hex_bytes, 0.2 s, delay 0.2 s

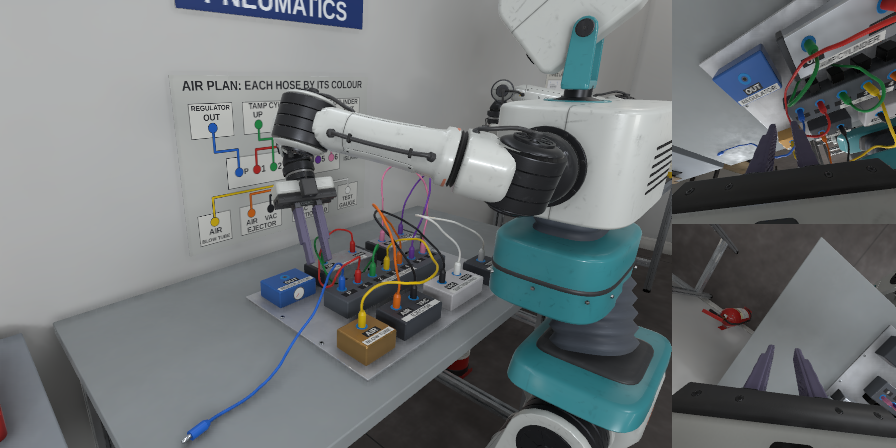R 483 291 1273, 0 100 0, -31 0 -95, 36. L -33 352 798, 24 83 -50, 91 -1 41, 27. Base. Camera 462, 0 33 94, 100 -1 0

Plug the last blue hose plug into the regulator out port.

800800800800800800B8B68C6828E2889880916BC6800800800
